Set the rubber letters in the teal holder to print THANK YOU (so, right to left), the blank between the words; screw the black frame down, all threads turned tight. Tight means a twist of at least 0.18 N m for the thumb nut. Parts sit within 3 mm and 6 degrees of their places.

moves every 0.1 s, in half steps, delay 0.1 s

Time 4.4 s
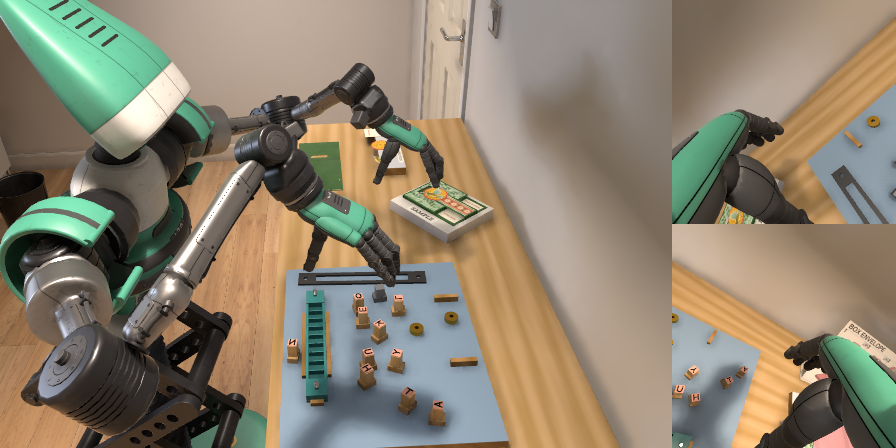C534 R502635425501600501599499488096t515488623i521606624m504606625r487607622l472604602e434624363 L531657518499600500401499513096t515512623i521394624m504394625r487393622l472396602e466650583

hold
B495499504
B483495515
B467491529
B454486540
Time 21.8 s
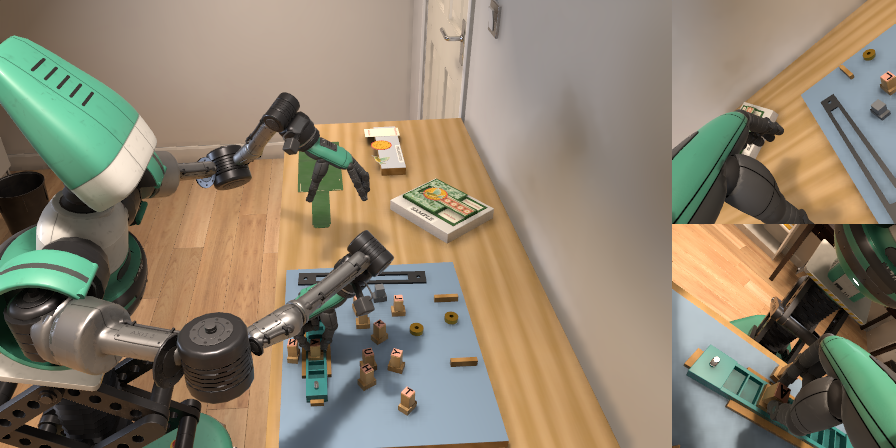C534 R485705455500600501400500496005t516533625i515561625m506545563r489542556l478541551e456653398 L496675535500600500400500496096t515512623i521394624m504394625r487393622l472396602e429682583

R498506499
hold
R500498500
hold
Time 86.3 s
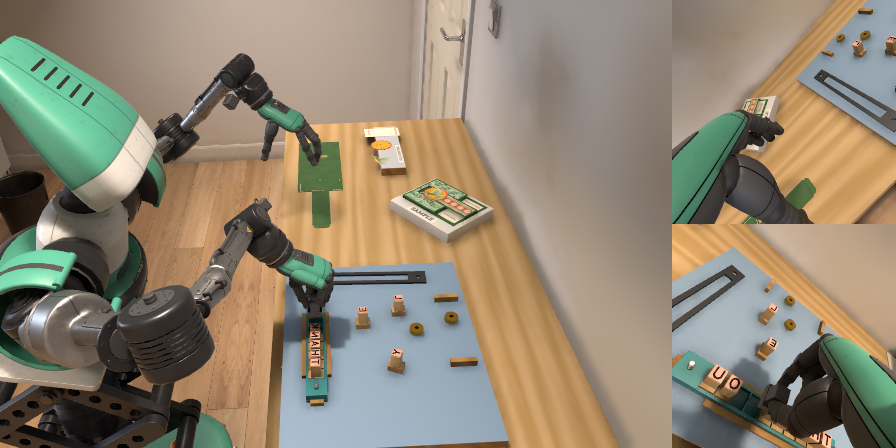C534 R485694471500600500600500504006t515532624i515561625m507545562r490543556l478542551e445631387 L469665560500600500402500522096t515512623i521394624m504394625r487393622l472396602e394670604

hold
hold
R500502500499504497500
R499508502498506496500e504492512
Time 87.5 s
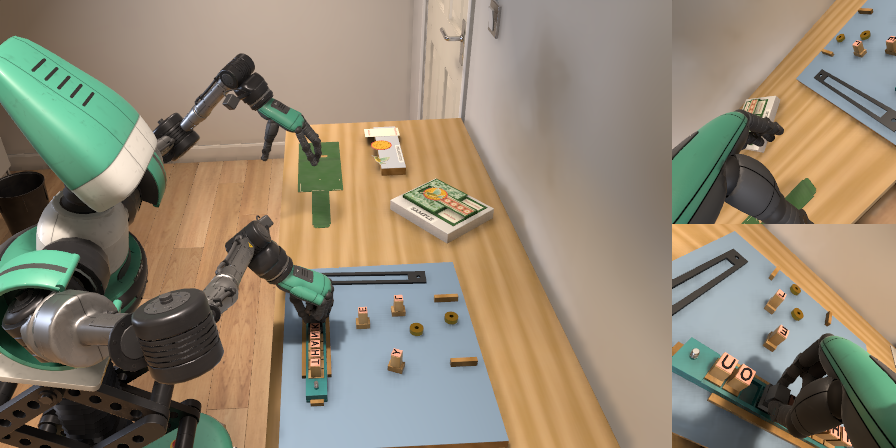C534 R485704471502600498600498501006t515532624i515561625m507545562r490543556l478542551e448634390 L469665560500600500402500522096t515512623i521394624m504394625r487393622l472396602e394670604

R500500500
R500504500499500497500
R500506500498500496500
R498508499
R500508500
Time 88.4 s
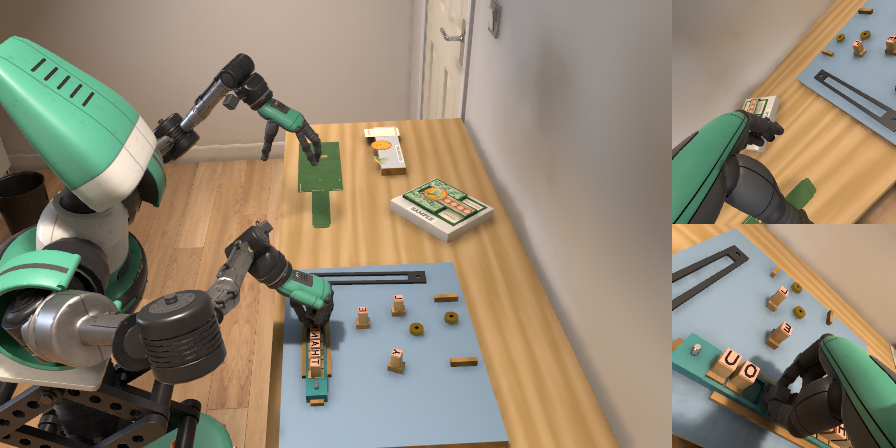C534 R485707471503600497600497501006t515532624i515561625m507545562r490543556l478542551e449635390 L469665560500600500402500522096t515512623i521394624m504394625r487393622l472396602e394670604

R500508500e501496503
R498506499
R500500500t502509497
hold
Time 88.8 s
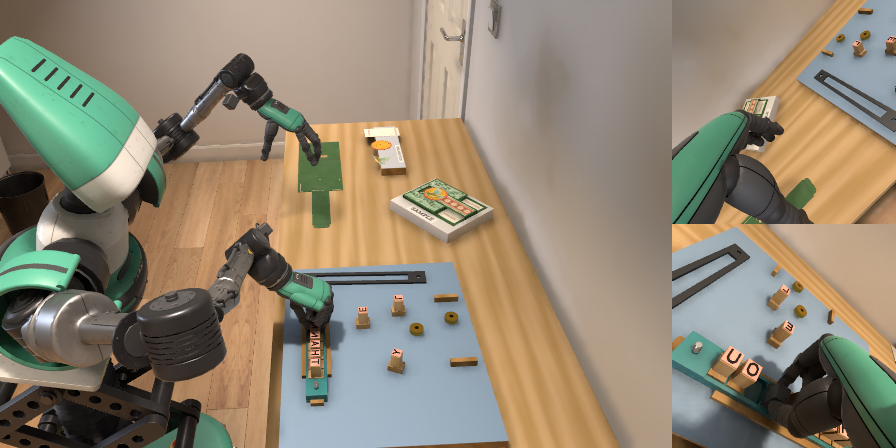C534 R485707471504600498600496501005t515533624i515561625m507545562r490543556l478542551e449634391 L469665560500600500402500522096t515512623i521394624m504394625r487393622l472396602e394670604

R500500500
hold
hold
hold
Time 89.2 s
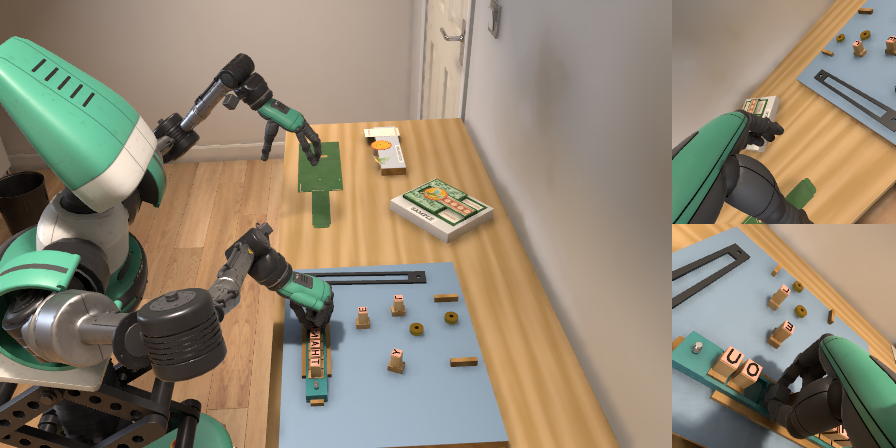C534 R485707471503600497600497501007t515531624i516562625m507545562r490543556l478542551e449634391 L469665560500600500402500522096t515512623i521394624m504394625r487393622l472396602e394670604

Rt501508498
Rt501503499i501496499
Rt500499500i500501500
Rt500499500
Rt500499500i500502500
Rt500498500i500502500
Rt500496500i499504500
Rt500495500i500505500m500499505r500498504l501498503
Rt500497500i500504500m500498507l500499503
Ri500502500m499499508r500498507l501498505
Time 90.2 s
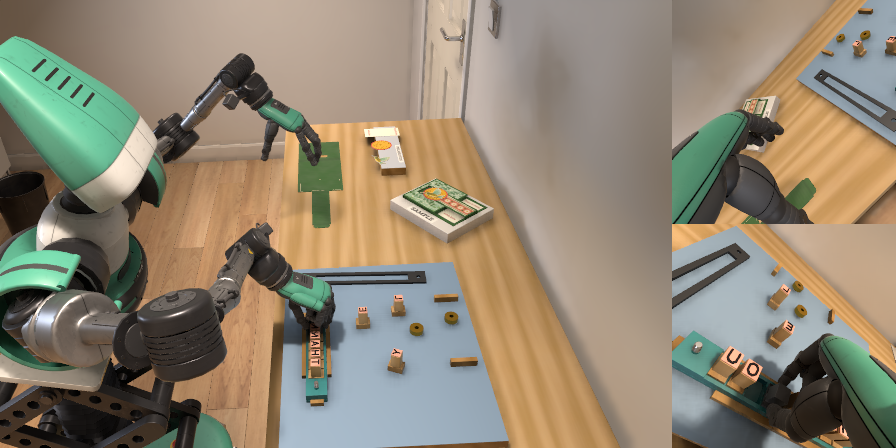C534 R485708471503600497600497501014t515527624i515567625m507544565r490542558l478541553e449634391 L469665560500600500402500522096t515512623i521394624m504394625r487393622l472396602e394670604

R498498499t500499501m499500506r500500504l500499502
R498480499m500500505r500500502l500500502
R500452500m500500502r500500502l500500502
R517430489500504500500m500500502
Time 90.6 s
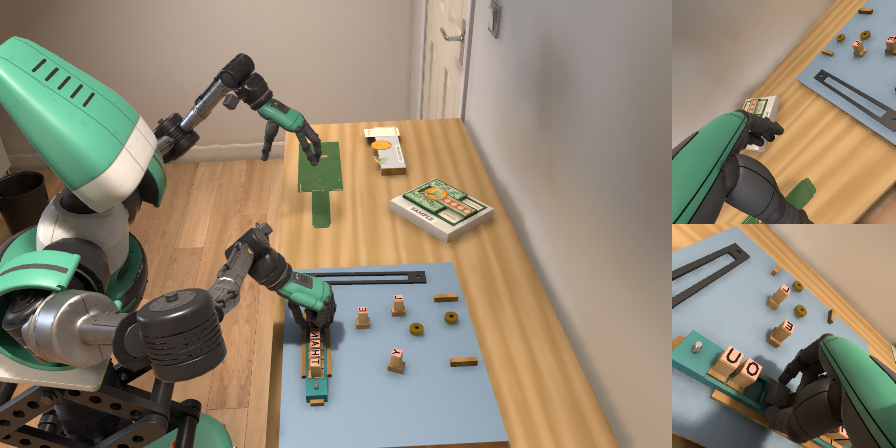C534 R485707471503600497600497501016t515525625i515568625m506543572r490541562l478540556e448634391 L469665560500600500402500522096t515512623i521394624m504394625r487393622l472396602e394670604

R540422476502510501500
R568442458502520501500r500500502l500500502e485488486
R591474445501528503500e495500492
R605502437502532504500e504510501
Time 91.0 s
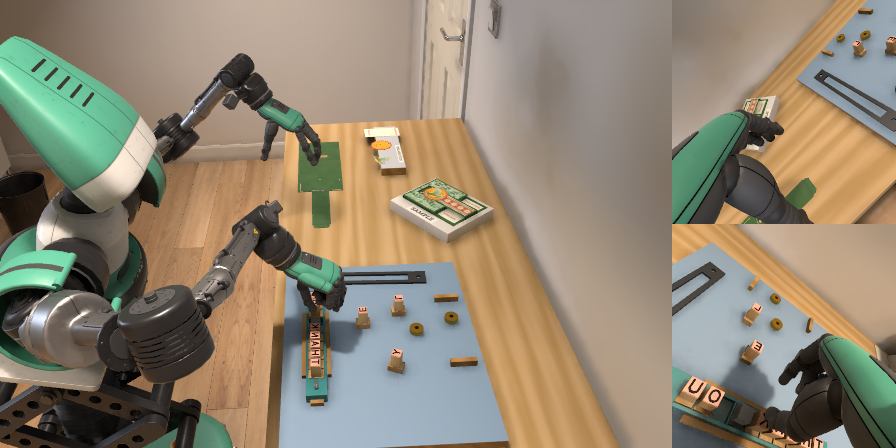C534 R492693467503600498600497494016t515525625i515568625m506543574r490541564l478540558e445630387 L469665560500600500402500522096t515512623i521394624m504394625r487393622l472396602e394670604

R608508437503532502500l501499501e509516504
R600512439502530501500e512516508
R592516443500526500500e515514514
R568526458500520500500e516518515
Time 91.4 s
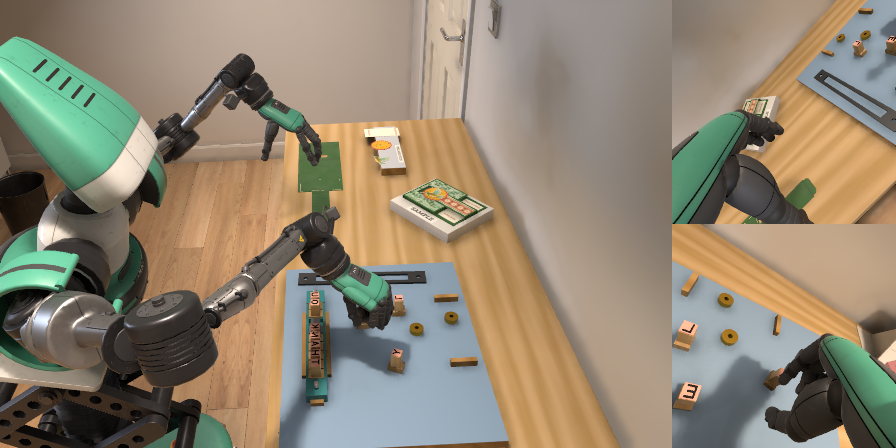C534 R515694454500600500596500470016t515525625i515568625m506543574r490541566l479539560e447634389 L469665560500600500402500522096t515512623i521394624m504394625r487393622l472396602e394670604

R542534475501512498500e512522508
R517530489501506498500e508518503
Re502502501
R500500500
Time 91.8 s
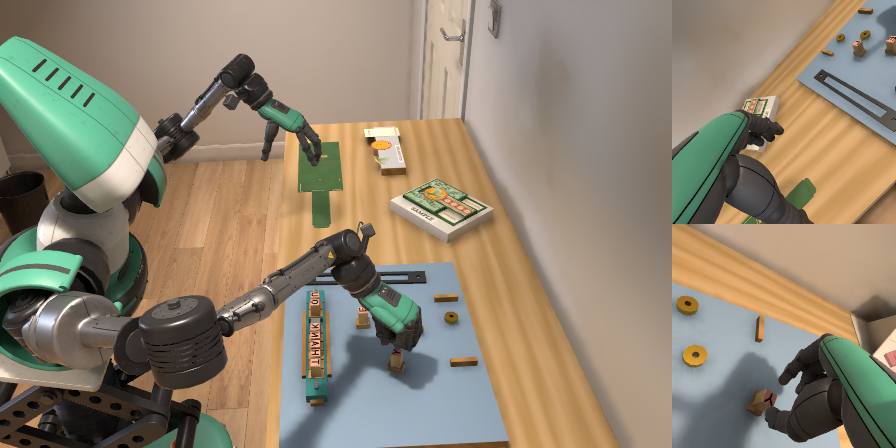C534 R523699449499600500593501463016t515525625i515568625m506543574r490541566l479539560e449636390 L469665560500600500402500522096t515512623i521394624m504394625r487393622l472396602e394670604

hold
hold
hold
hold
R497500501
